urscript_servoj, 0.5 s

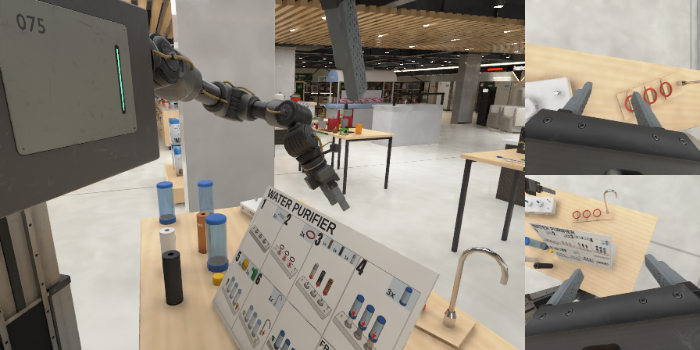R joints 105 33 -70 105 -84 14 -76, 538 -121 485, 21 46 -86, 91 -42 0, 110. L joints 15 75 -27 114 -55 -35 -48, 474 516 165, 53 9 -85, 41 -90 16, 70. Torso joints 845. Base. Camera 476 -378 480, -23 94 -26, 97 24 0
servoj([1.8284, 0.5844, -1.2146, 1.8328, -1.4592, 0.2457, -1.3350]) # right
rq_move(0) # right
servoj([0.2559, 1.3147, -0.4630, 1.9914, -0.9574, -0.6086, -0.8389]) # left
rq_move(93) # left
set_torso([0.845])
set_base([0.000, 0.000, 0.0000])

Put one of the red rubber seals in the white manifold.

servoj([0.6010, 1.1342, -0.7269, 1.9616, -1.2003, -0.6903, -0.7984]) # left
set_base([0.000, 0.000, 0.0003])
